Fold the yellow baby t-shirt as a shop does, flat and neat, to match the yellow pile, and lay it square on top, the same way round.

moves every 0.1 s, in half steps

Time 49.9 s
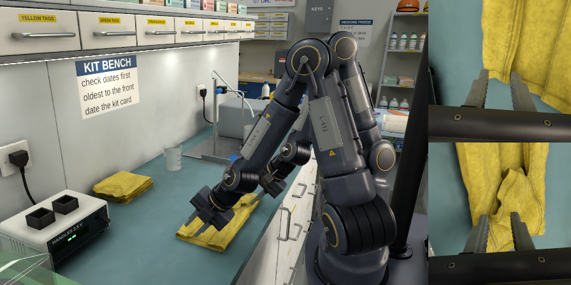C519 R529631492446580526428440534028e587513493 L486632450446580526572560465028e553516430

R515480494497500493500 L516480492499500496500
R513480495497500493504 L514480492498500494504
R510478498495500493500 L510478492497500493500
R508474499495500491500e538490509 L507478491496500491500
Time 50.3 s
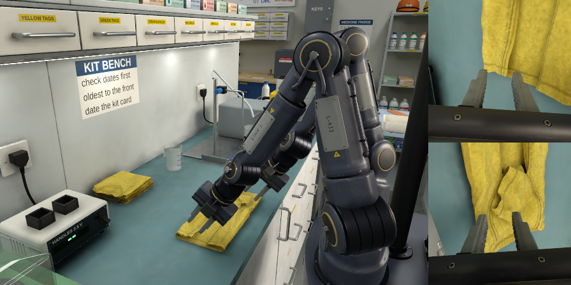C519 R531627491451584524424445536032e594510495 L488628449450583524575556464032e555512422

R508474504493500488500 L505476492493500488500
R508474510494500483503 L503478490492500484503
R508474522492500479500 L498476490490500480500
R509472531490500480500 L496476489490500480500
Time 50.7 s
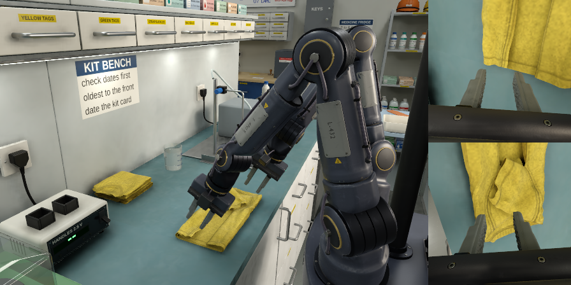C519 R532621495462590519419457539035e602509501 L488624447461590519581544461035e551510408

R511470541490500480500 L492476490490500480500
R511470547491498482503 L492476490491500482503
R511472551492498484500 L488478492491500482500
R512474553492500484500 L488480492492500484500
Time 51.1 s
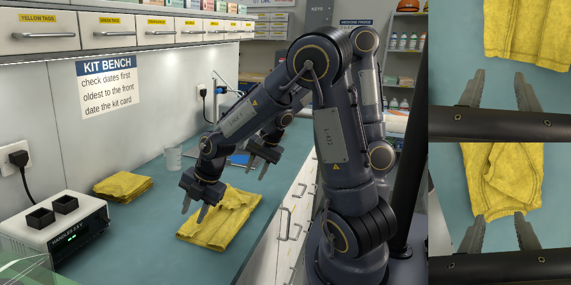C519 R534615505473596513414470541038e609510510 L486619445473595513586530458038e547510400

R512474553494500483500 L485482493492500484500
R509476552494500485500 L485482493494500485500
R508478548496500489500 L485484493495500487500
R509482541496500491503 L486486492495500491500
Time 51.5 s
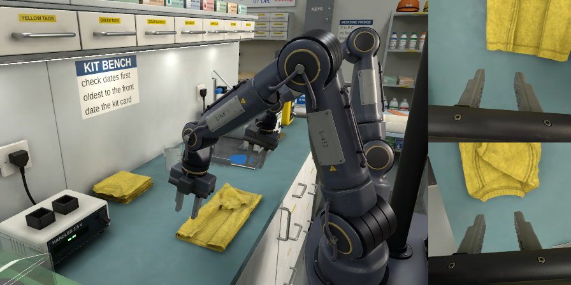C519 R536611516483598508411481542038e612511513 L482616443483598508588519457038e543512399

R507490525498500494500 L492492495496500495500
hold
hold
hold
R502498499
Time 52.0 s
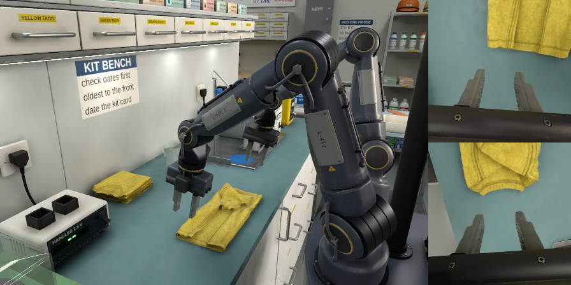C519 R536610518485599508411483543041e612511514 L481615443484599507589517457038e542512400

hold
hold
R497500497500506500500 L501500504502492499503
R490504497498514501500 L502502506501486497505
R488506496497518499500 L501504508501480497500
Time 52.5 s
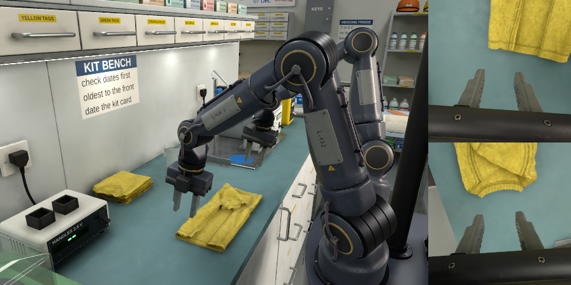C519 R535611518485599508414483548041e611511514 L481616444485599507592516463038e542512401

R488506496497522499503 L502504510499478498508
R485506495497524499500 L502504510501476497500
R483508496497524499506 L502504512501476497500
R483508494497526499500 L500506513501472497500
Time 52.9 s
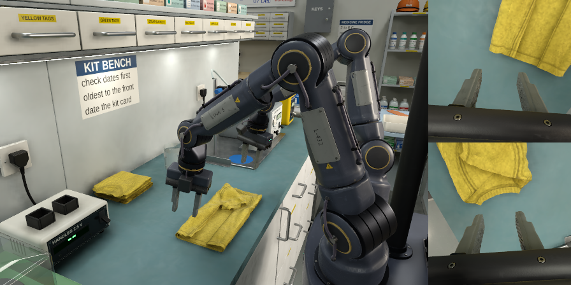C519 R531612517488599508424485563047e605512513 L481617447486599505597515480046e541513405

R481508494496530500508 L501506515501472497505
R481508494496530500500 L500506513501470497500
R481510494497532499500 L501506515501468497504
R478510493497532499500 L502506516500466496500
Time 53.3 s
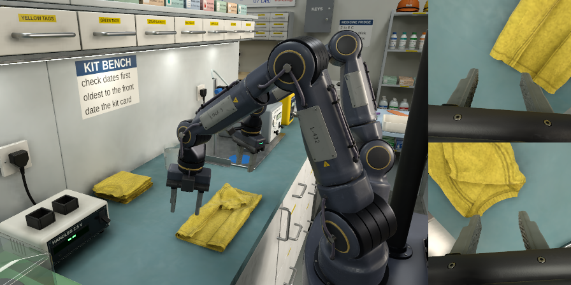C519 R527614516491599508440488579049e599513512 L481619450487599502599513503055e541514411

R478510493496532500505 L502506516502468495503e500508534
R479510495496534500500 L501508515503468497500
R478510493496536500500 L502508516501466497503
R478510491497536499500 L502508516501464497500
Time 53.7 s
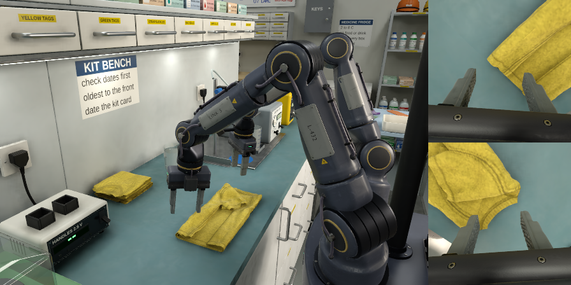C519 R522617515493600507462491592054e592515510 L481620453490599501596510528061e541516418

R478512491497536499505 L502508516502464495504
R476510494496534500500 L502506516502466495500
R478510493496534500500 L502506516501466497503
R478510493496534500500 L502508516501466497500
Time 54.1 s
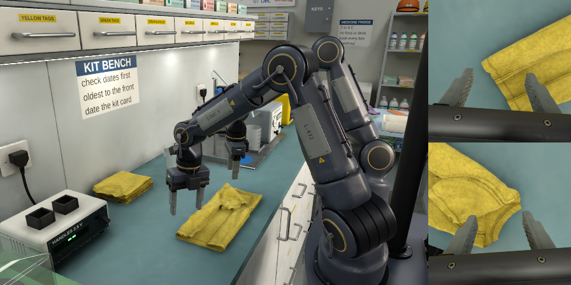C519 R516619513496600506486494599059e585517508 L481622457493600499586507551068e540518423

R478510493496534500504 L502508516501466497503
R478510493497532499500 L502508516502466495500
R480510493497532499500 L502506516502468495500
R480508493497532499500 L501506515501470497500
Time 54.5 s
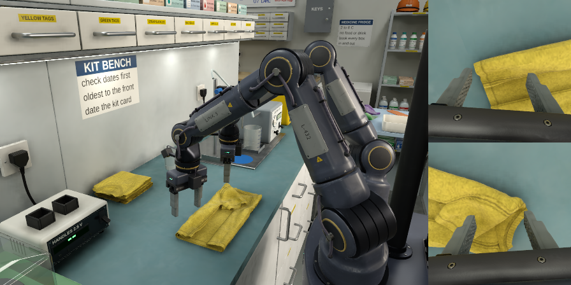C519 R512622512498600504511496599063e579520506 L481624461496600499571503570071e540520428

R481508494496528500504 L501506515501472497505
R483508494496526500500 L503504514501472497500
R483508496497526499500 L502504512501472497500
R483506494497524499500 L502504512501476497500
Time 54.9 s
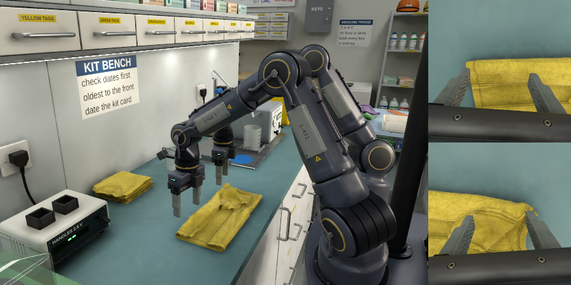C519 R507624511500600502530498595067e574522504 L481625464498600499555502583076e540522432

R485504495498522501503 L502506510501478497504
R488504496498520501500 L501504508501480497500
R492508496497516499500 L501504508501484497500
R495520498497510499500 L501518504
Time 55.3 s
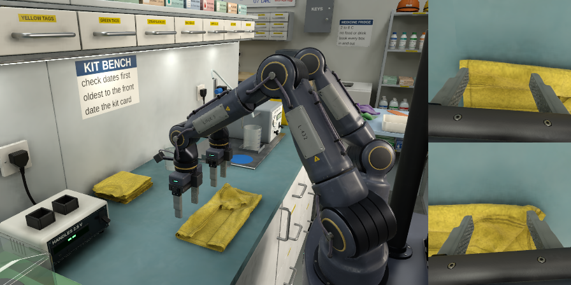C519 R505626510501600500542500591070e571524503 L481627466500600500544500590080e539524435

R499534498500504500500 L503532501500496500500
R504536499 L504534499e492516518
R504534499 L504532499e493516515
R504530499 L505528496e492512512
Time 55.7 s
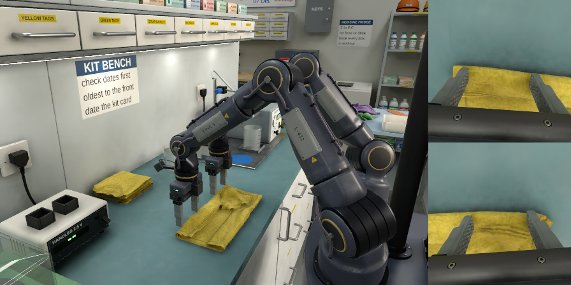C519 R505633510500600500543500590070e567527503 L481634466500600500543500590080e537527438

R503528497 L505526496
R504524499 L505522496
R504522499 L504518499
R504516499 L504514499
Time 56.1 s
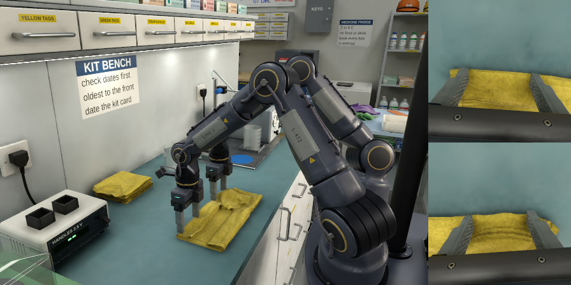C519 R505638510500600500543500590070e565529503 L482639465500600500543500590080e536529439

R504512499 L502510499
R502506499
hold
L502504499
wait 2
R502494499 L502496499
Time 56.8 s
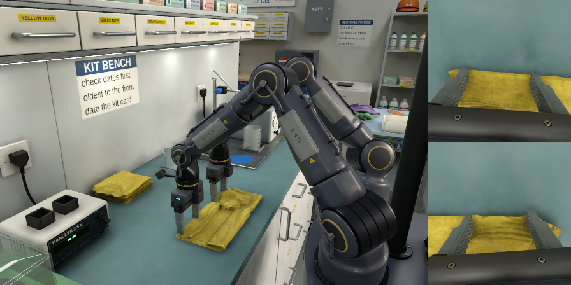C519 R505639510500600500543500590070e564529504 L482639465500600500543500590080e535529440

R502484499 L502490499
R502478499 L502484499
R502474499 L502478499
R502474499 L502474499
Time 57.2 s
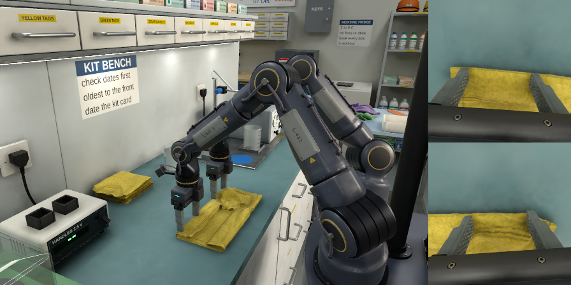C519 R505636510500600500543500590070e566528503 L482637465500600500543500590080e536528439

R500474500 L501474497
R502474499 L501472497
R501474497500500500497 L502472499
R501474497500500500497 L500470496
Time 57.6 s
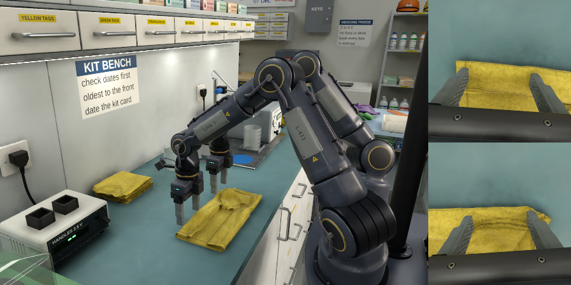C519 R505631510500600500543500590070e569526503 L482631465500600500543500590080e538525437

R500476494 L498468488
R496476484 L496466474
R493476475 L493464460
R488476462500500500493 L490464446
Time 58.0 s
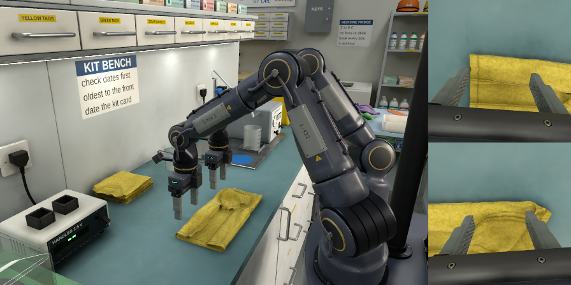C519 R504626507500600500543500590067e570524502 L481624460500600500543500590080e540522432

R486476452500500500488e495498470 L485464437
R483480444 L485466431
R482482441500500500496 L486466428e502484461
R482486436 L487470432e501486463
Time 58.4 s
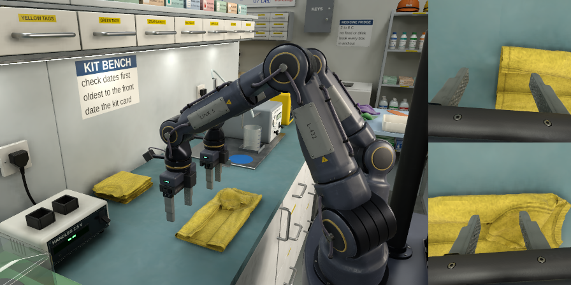C519 R500621496501600500543500590051e569524495 L478617446500600500543500590080e540517422

R483488438500500500497 L487476437e498490467
R484494440 L487478437e498490467
R483498444 L488478440e499492468
R487500447 L489480442e499494468
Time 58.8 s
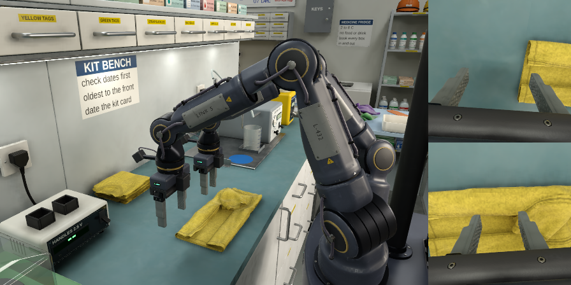C519 R496620483501600500543499590048e566526489 L474612433500600500543500590080e540515415

R487502447501500502496 L489480442e498494471
R486504445 L491482441e498494473
R487504447 L489482442
R487506447 L490484444
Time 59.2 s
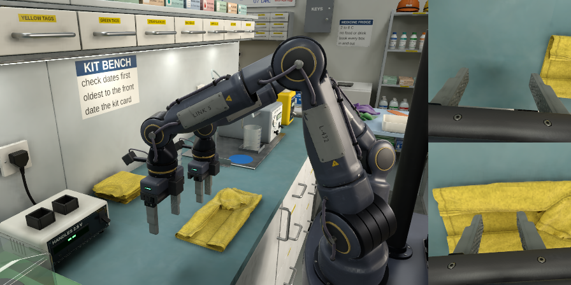C519 R493621472500600501543499590044e563528483 L472609421500600500543500590080e540514408

R487508449498500501496 L490486446
R487510449 L493488447
R488510451 L493488447
R489510455 L492490452
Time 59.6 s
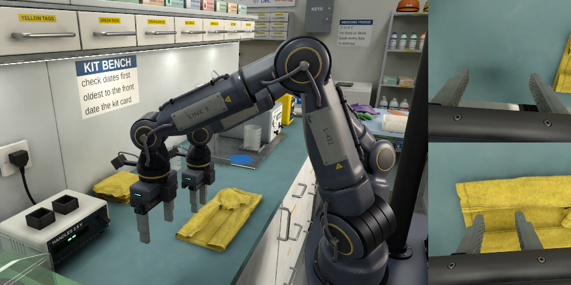C519 R490623461500600500543500590040e560532477 L469606409500600500543500590080e540513403

R491512454500500500497 L491492454
R491512459 L493494460
R492512462 L494494462
R494512466 L496496465
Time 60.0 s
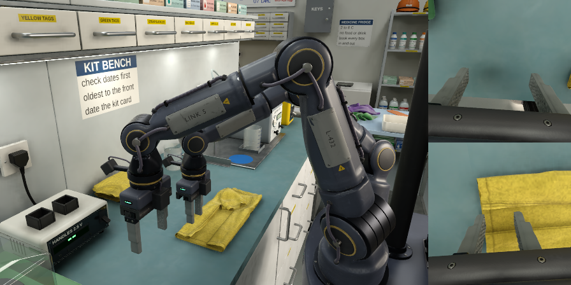C519 R487626452501600500543499590037e557536471 L467605400500600500543500590080e539514399

R494510472 L497498469
R497506482 L500498483
hold
L503496501
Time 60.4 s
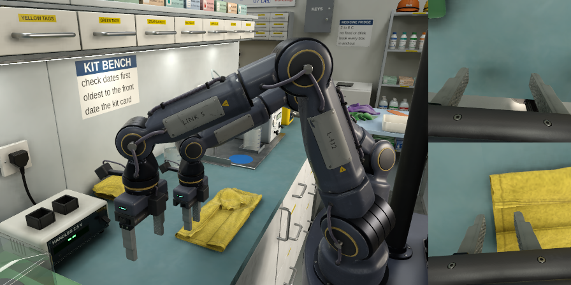C519 R486628448500600500543500590037e555538469 L466605396500600500543500590080e538514398

hold
hold
hold
L503498503
R501498504
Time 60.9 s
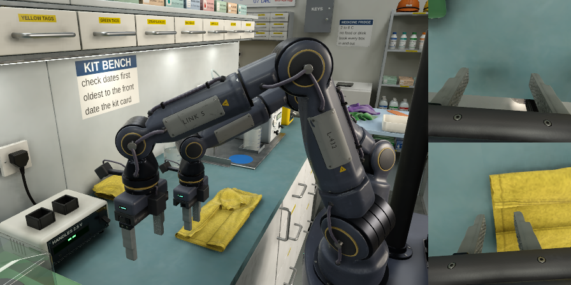C519 R486628448500600500543500590037e555538469 L466605396500600500543500590080e538514398

hold
hold
hold
R501498502499500498500 L511504502502500506497
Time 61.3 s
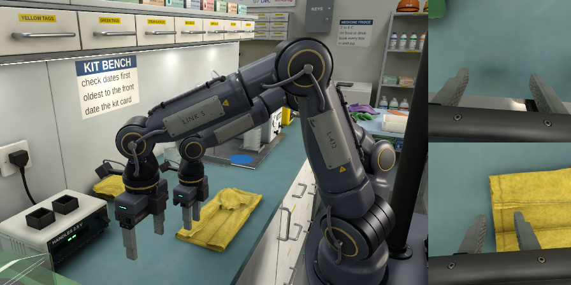C519 R486628448500600500543500590037e555538469 L466605396500600500543500590080e538514398

R499500503 L518510504505500509495
R497500503499500496500 L526512505506500511500
R498498505496500495500 L526514505505500513500
R496500506496500495500 L529514508506500515496
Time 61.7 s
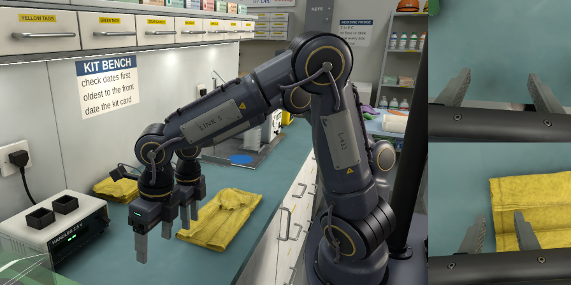C519 R485628449504600498543500590037e554540470 L471608397491600504543500590071e544511393

R496500506498500494500 L530516512508500516492
R495500504498500494500 L531516514509500518500
R495500504496500495500 L532518516509500518496
R495502504495500493500 L533518520509500518500
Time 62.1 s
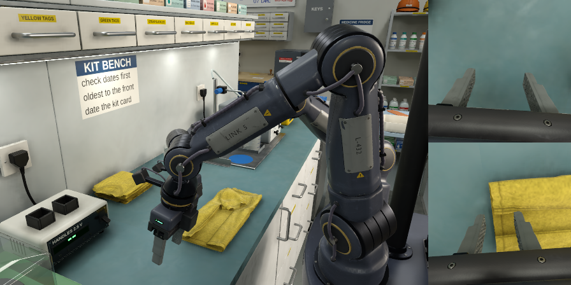C519 R483628450508600496543500590037e551543471 L477613400479597510543500590063e552510384

R496500506497500493503 L532518522509500518496
R496500506497500493500 L533518526510500520500
R499502503495500493500 L531518527510500522496
R501502502495500493500 L530520529510500522500
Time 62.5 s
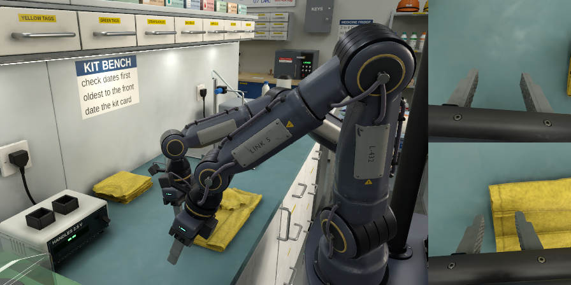C519 R482629450513599494543500590040e548548473 L483617405464592517543500590055e558510375

R501502502498500494500 L529518532510500520497
R501500502499500496500 L530518536
R503500501 L530518536501500504497
R504502500 L532518539
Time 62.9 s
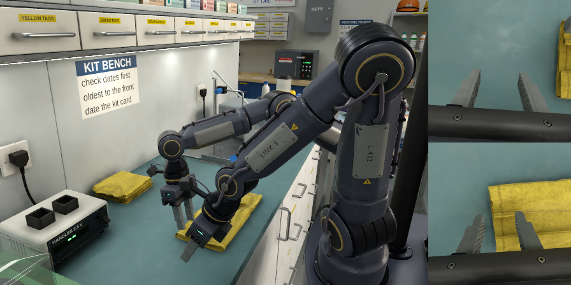C519 R482629451516598493543500590040e546550473 L489621412458588520543500590049e558510375

R504504500 L531516542
L530516546
R503502501 L529518549500500500496
R503502501 L526516552
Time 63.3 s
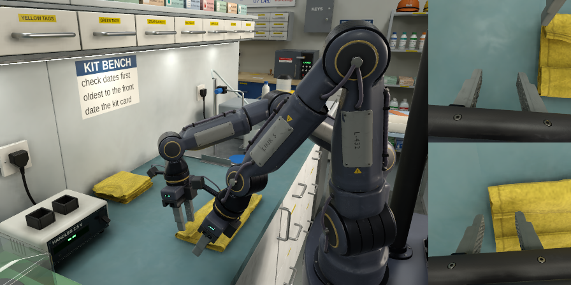C519 R482630451516598493543500590040e546551473 L494626422458589520543500590045e557508388

R503502501 L523514551
R502502499 L521512550
R502502499 L521512550500500500496
R503502501 L518512549
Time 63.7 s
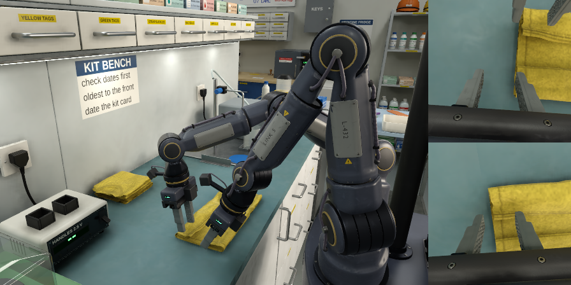C519 R482631451516598493543500590040e546551473 L498629433458589520543500590041e557508403

L517510545
R503500501 L513508540
R502500499 L511506534
L508504521
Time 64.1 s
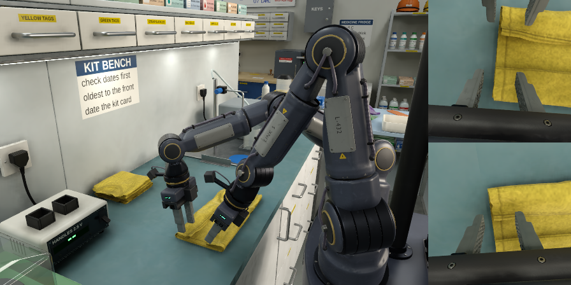C519 R482631451516598493543500590040e546551473 L500631441458589520543500590041e558509413

hold
hold
hold
L503498501
R503500501 L503500501
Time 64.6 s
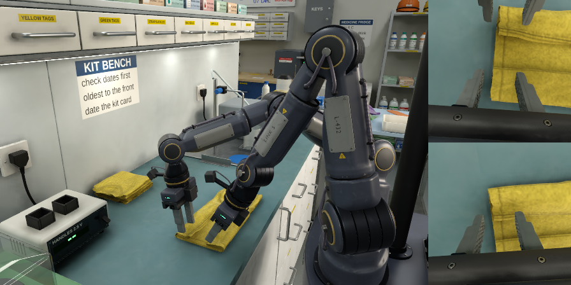C519 R482631451516598493543500590040e546551473 L500631441458589520543500590041e558509414

R503510501 L503508501
R503520501 L502518499
R503524501 L502524499
R503524501 L503524501
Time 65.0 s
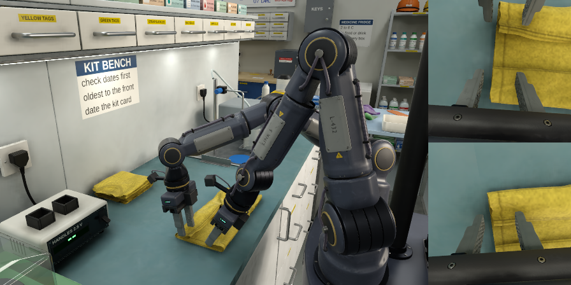C519 R482635451516598493543500590040e545553473 L500634441458589520543500590041e556511418

R503520501 L504520500
R504518500 L504516500
R503512501 L502512499e482508509
R502510499 L503510501e484506504
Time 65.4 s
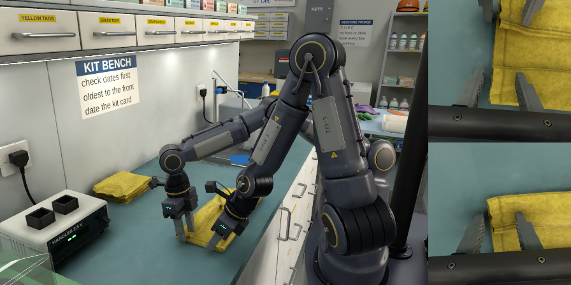C519 R482639451516598493543500590040e545554473 L500638441458589520543500590041e553513422

Le491504504
L502504499
hold
R503502501
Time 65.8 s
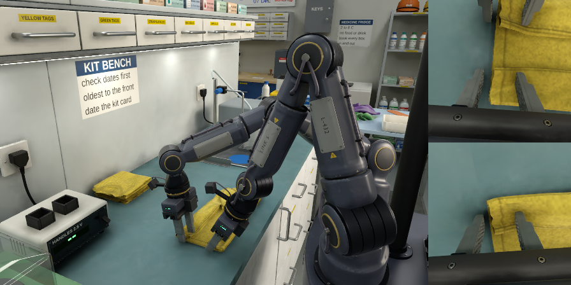C519 R482639451516598493543499590040e544554473 L500638441458588520543500590041e552513422

R503504501500500500500 L502504499500500500500
R503504501506500498500 L503506501506500498500
R503506503511500494496 L503506503509500495495
R503504503 L503504503507500495500
